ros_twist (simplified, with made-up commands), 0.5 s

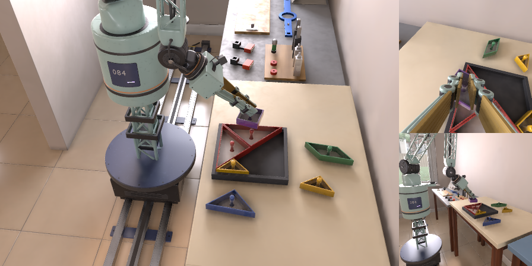R 366 527 131, -12 70 -70, 99 16 -2, 14. Camera 1414 556 1015, -71 -14 -69, -16 99 -4

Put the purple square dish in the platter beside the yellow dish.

twist: {linear: {x: 0.207, y: 0.022, z: -0.003}, angular: {x: 0.01, y: 0.00, z: -0.70}}
gripper: {position: 0.000}
